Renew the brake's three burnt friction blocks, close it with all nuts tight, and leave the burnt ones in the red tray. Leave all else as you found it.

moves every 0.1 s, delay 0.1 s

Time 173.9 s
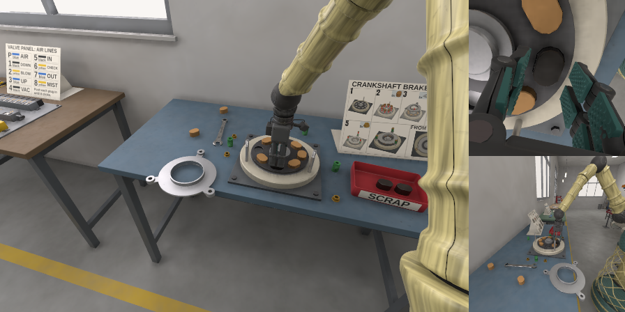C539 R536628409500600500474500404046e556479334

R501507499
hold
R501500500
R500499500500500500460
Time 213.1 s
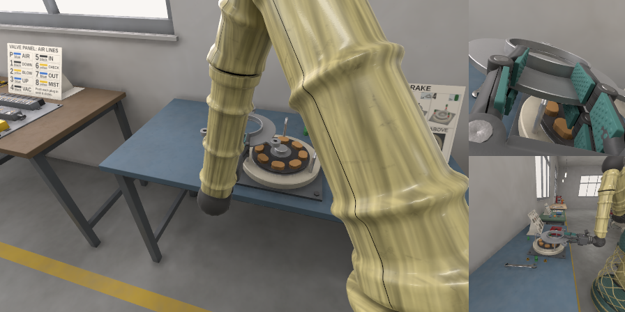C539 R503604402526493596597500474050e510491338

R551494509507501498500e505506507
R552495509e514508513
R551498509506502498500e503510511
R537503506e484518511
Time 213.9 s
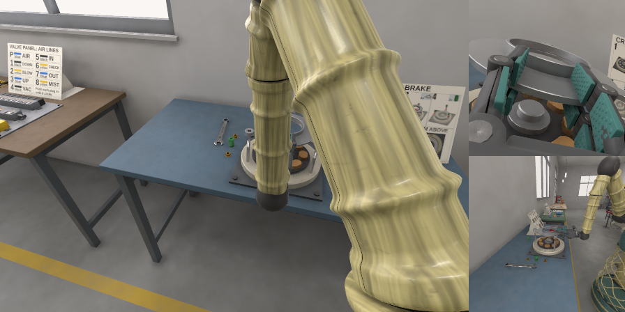C539 R538610408526492596597500474050e513495343

hold
hold
hold
R501496500
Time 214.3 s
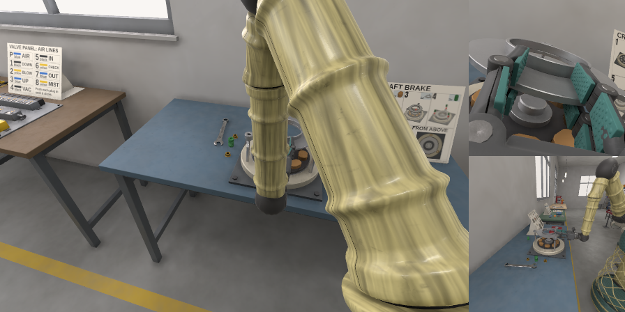C539 R538612408527492596596500473050e512498345

hold
hold
hold
hold
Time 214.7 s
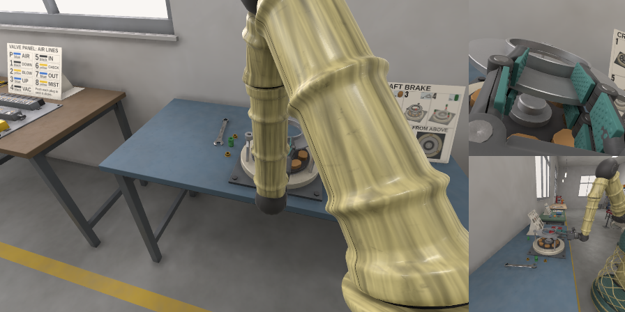C539 R538613408527492596596500473050e512498345

R497496499
R495497499506501498500
R496497499
hold
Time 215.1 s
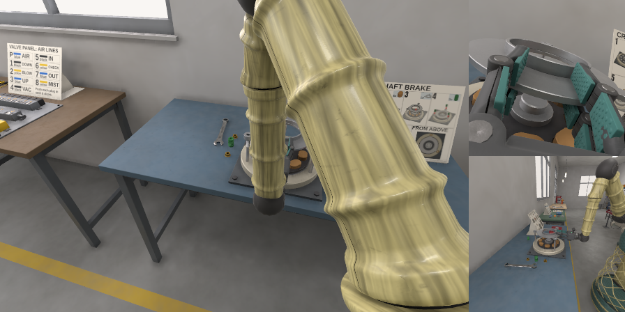C539 R536613408528491596596500472050e511498345

hold
hold
hold
R500496500
R502496500505499499500
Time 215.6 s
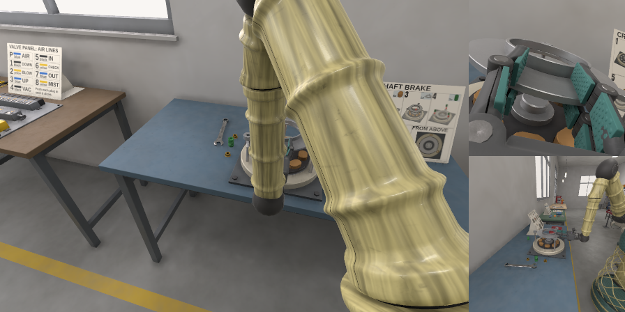C539 R536613408527491596596500473050e511499345

hold
hold
hold
hold
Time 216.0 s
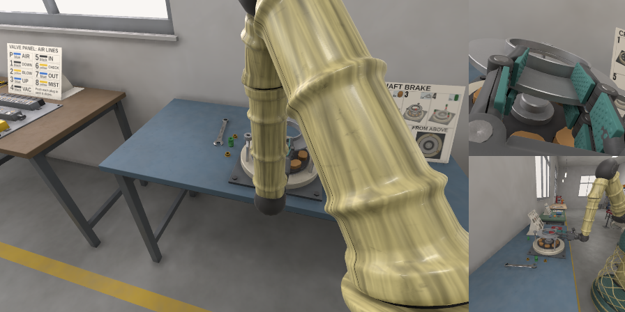C539 R537614408526492596596500474050e512498345

R500495500
R500496500
R500499500
R500501500
R500502500
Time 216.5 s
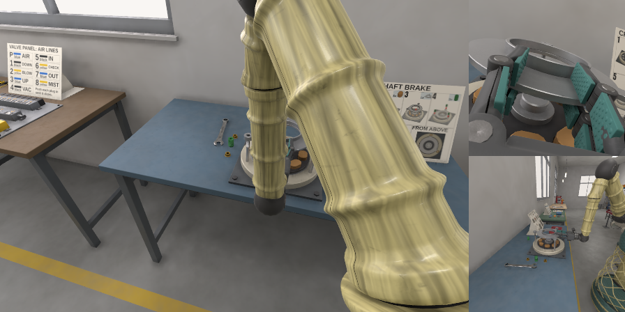C539 R537614409527492596596500473050e511499346

R500502500e496515510
R500502499e497515510
R500501499
hold
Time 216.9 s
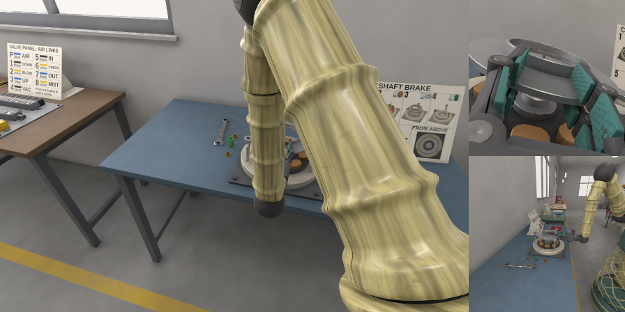C539 R537617409527492596596500473050e511502348

R499495500
hold
hold
R500501500e479516503
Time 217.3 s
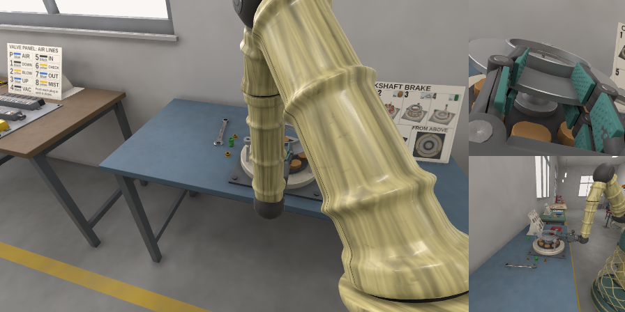C539 R537618409527492596596500473050e511503348

R500508499e468525504
R499514499e475530509
R500517499e486531514
R501516499505500498500e492529515
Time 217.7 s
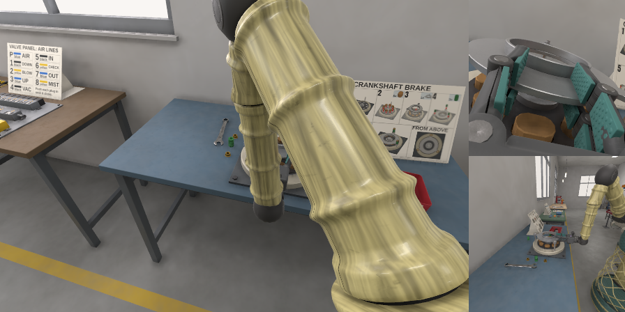C539 R537622409527492596596500473050e504508349

R501512500
R500506499503500499500
R500503499500500500500
R500499500499500500500
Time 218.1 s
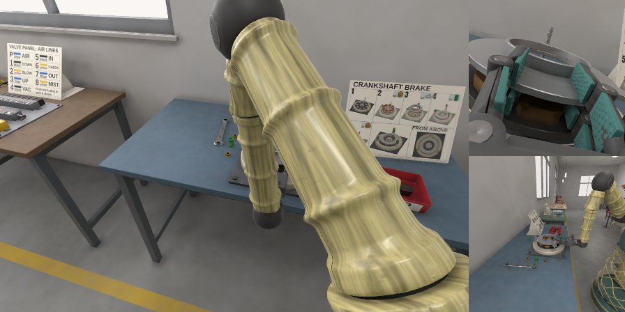C539 R537630409527493596596500473050e503515353

R500496499499500500500
R500496499498500500500
R500498497496500501500
R499498493496500501500
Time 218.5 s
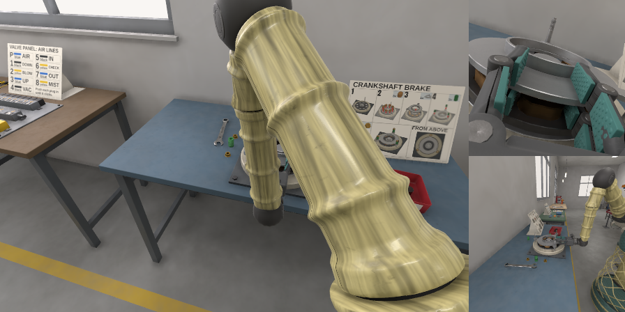C539 R537630409527501596596500473050e505511351

R497497489498500500500e502492496
R496497486498500500500
R495497484498501501500
R496496485496501501500
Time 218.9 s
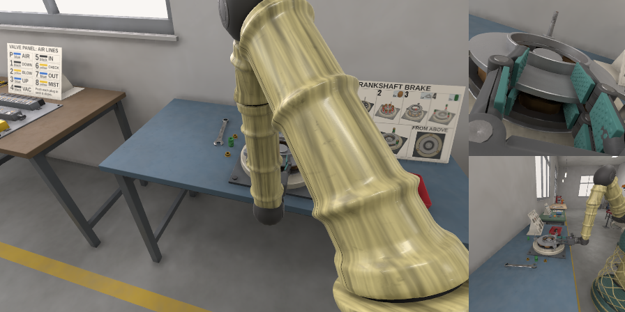C539 R536630406527507596596500473050e507507349

R496496487494500501500
R497497491492500502500
R498497493490500503500
R500497496487500503500
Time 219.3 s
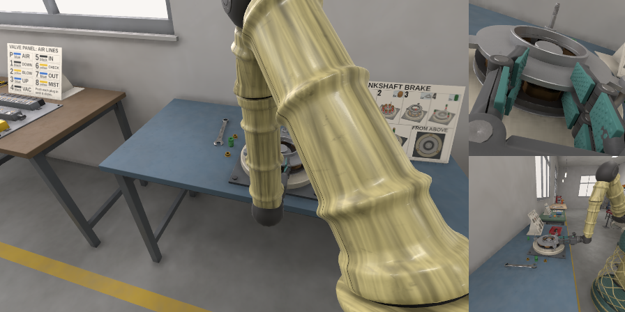C539 R535630402527516595596500473050e508501346

R500497497486500504500e527469483
R500498497487500504500e536473488
R499500498488500503500e533478491
R499502499492500502500
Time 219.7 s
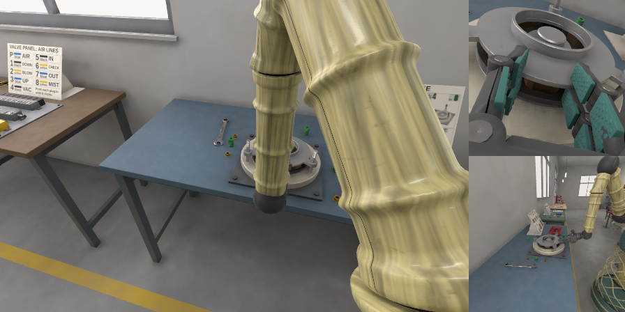C539 R535630401526535590596500473050e519490341

R499503499495500501500
R499505498
R499506499
hold
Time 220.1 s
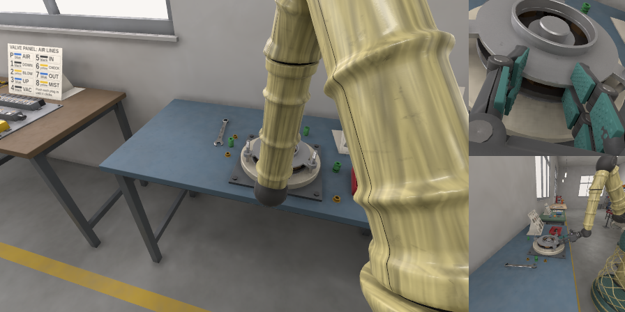C539 R535631401525542587596500472050e525487340

R500503499499500500500
hold
hold
R498498494
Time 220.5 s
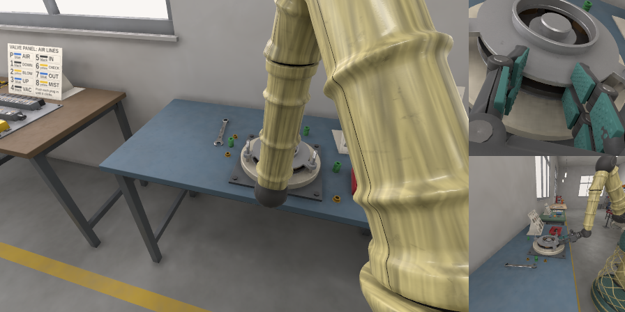C539 R535632401524543587596500473050e525488340

R496495487
R495485484
R497476485
R503474491498503498500
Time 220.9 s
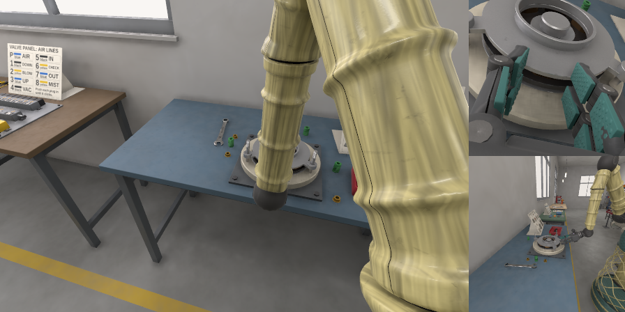C539 R534629396525543587596500473050e523485336

R513479498495507495490
R526491507491513491500
R538502513488518489500e468503489
R545508517485521489500e468510498
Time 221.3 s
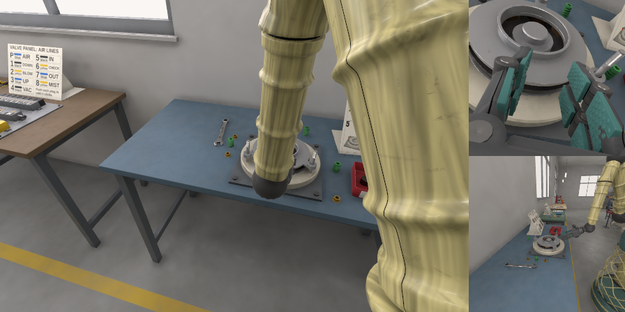C539 R539621396536547581593491464040e519477326

R549508519483522492500e474513504
R549507518481520498500e493510509
R546507517481517504500e520504514
R502501502500500500500
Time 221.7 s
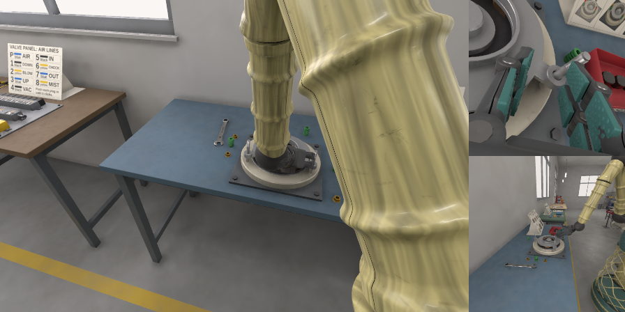C539 R556623401560555558579473445040e510480325

hold
hold
hold
hold
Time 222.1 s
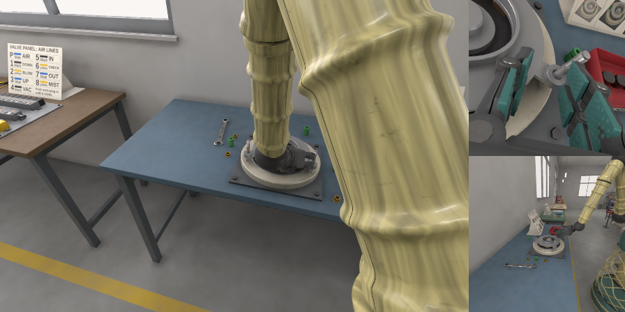C539 R556623402560555558579473445040e510480326

R498495498
R496486496
R495472494
R496459494
R498450495e502470454
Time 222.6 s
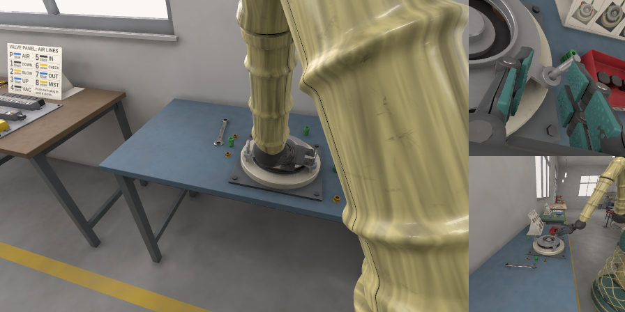C539 R555617400560555558579473445040e508476319

R498447496e506471451
R499450497e508475454
R500457498500500501500e512479461
R505475501500500505500e520484479
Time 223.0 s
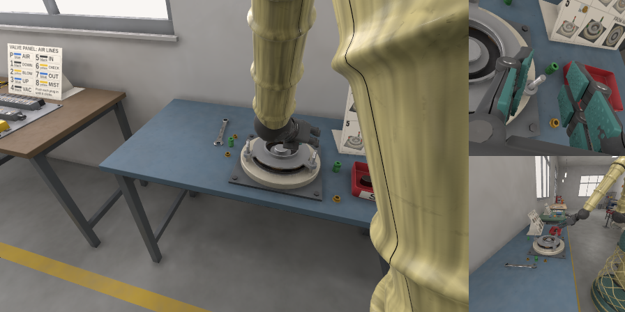C539 R554596398560555558579473445040e510464299

R513495505500501508500e526491499
R523515511498503508500e530500520
R530528515495505507500e531508535
R535531517490509504500e533513543
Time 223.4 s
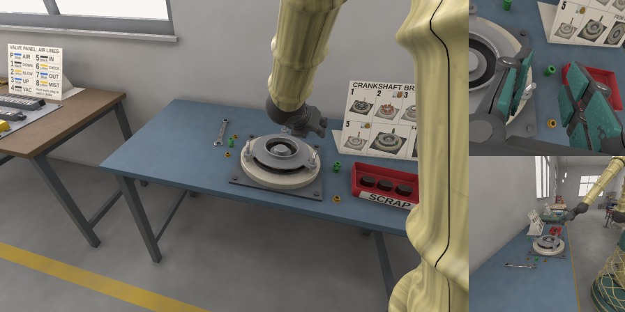C539 R559592400555561556580480444040e521460298

R539528517485513502500e544516546
R540524517482514507500e561515541
R540521517482512514500e575514532
R536515515484509519500e583513520
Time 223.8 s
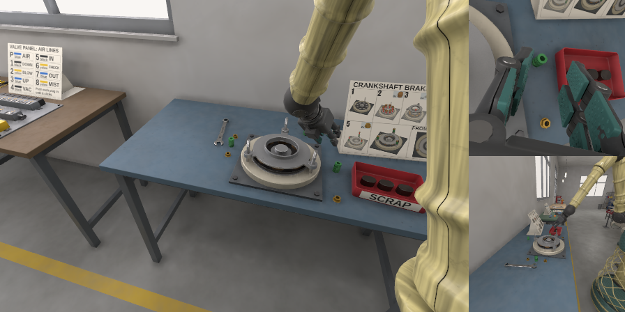C539 R575604408558575533572473436040e541466315

R530510512487507523500e586514510
R526506512490507525500e584517503
R526504512491507528500e583523501
R524508511492505527500e575528502
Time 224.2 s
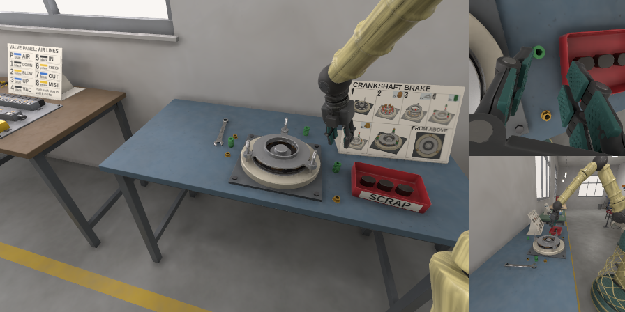C539 R589609414532594510571483432040e576472321

R519518509494504521500e561531505
R511530505497503513500e543531511
R503541502499501506500e523526517
R499542500500500502500e507521520
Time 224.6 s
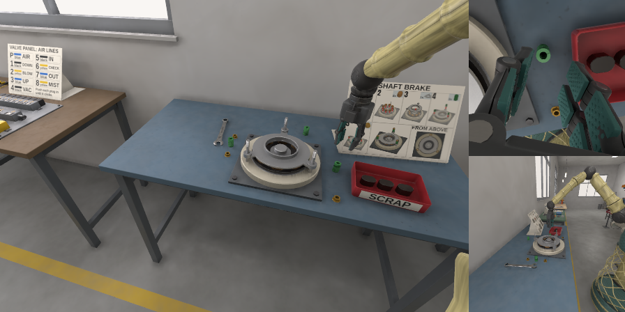C539 R597616418502600500569499428040e602485324

R499533499
R499519499
R499507499
hold
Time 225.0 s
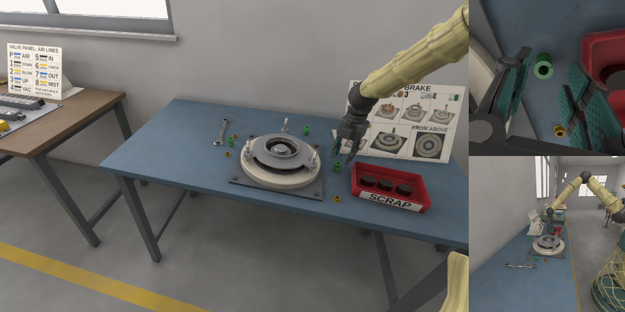C539 R597631418500600499569500428040e604492330

hold
hold
hold
hold
hold
